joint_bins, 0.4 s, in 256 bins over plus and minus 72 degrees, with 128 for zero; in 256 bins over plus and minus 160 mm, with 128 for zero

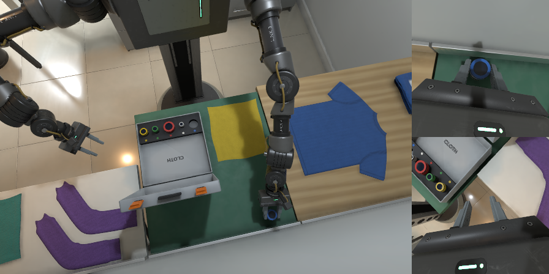R joints 75 84 -97 117 -44 2 -117, 416 -422 144, 29 41 -87, 82 -57 0, 42. L joints 70 8 -113 27 -18 -4 -69, 826 206 48, 70 -10 -71, -15 -99 0, 42. Torso joints 810. Base. Camera 731 -36 1008, -29 6 -96, 22 97 -1

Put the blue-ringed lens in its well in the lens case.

128 128 128 128 128 128 128 97 135 147 129 178 126 104 130 77 128 128 128 128
